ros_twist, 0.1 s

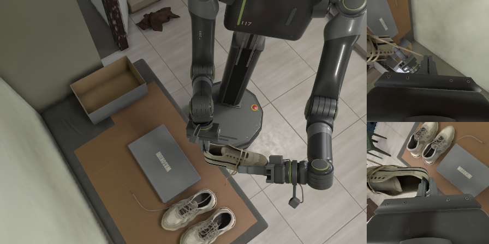R 559 -127 326, 36 19 -91, -3 -98 -21, 7. L 658 -11 505, 3 -93 -36, 44 -31 84, 1. Camera 902 -156 1381, -38 -6 -92, -19 98 2

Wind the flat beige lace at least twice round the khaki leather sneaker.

right_twist: {linear: {x: 0.000, y: 0.000, z: 0.000}, angular: {x: 0.00, y: 0.00, z: 0.00}}
right_gripper: {position: 0.000}
left_twist: {linear: {x: -0.018, y: -0.047, z: 0.226}, angular: {x: -0.19, y: -0.10, z: 0.09}}
left_gripper: {position: 0.000}
